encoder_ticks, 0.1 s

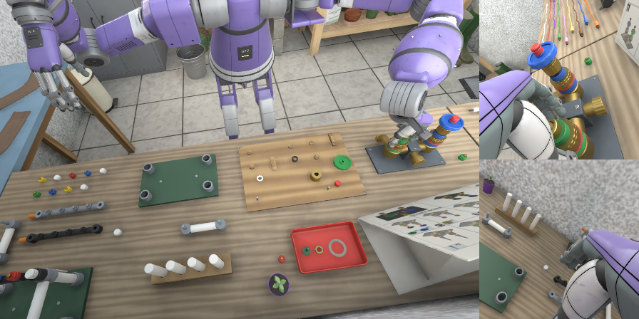R joints 4 69 77 124 91 -111 15, 295 -437 317, 0 0 -100, 100 0 0, 96, tips 15 -12 123, 21 106 124, 4 106 125, -13 107 122. L joints 124 58 -114 101 72 -105 148, 459 387 92, 1 0 -100, 28 -96 0, 46, tips 15 -16 124, 24 -78 126, 7 -77 126, -10 -40 66. Torso joints 443. Base. Camera 791 -78 663, -53 -1 -85, 14 99 -9
2091,2838,2924,3461,3082,791,2221,96,15,-12,123,21,106,124,4,106,125,-13,107,122,3458,2712,752,3200,2869,854,3735,46,15,-16,124,24,-78,126,7,-77,126,-10,-40,66,443,0,0,2048

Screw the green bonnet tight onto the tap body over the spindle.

2095,2843,2930,3457,3087,787,2223,96,15,-12,123,21,106,124,4,106,125,-13,107,122,3453,2652,755,3047,3037,803,3933,46,15,-16,124,24,-77,126,7,-77,126,-10,-40,65,440,0,0,2048
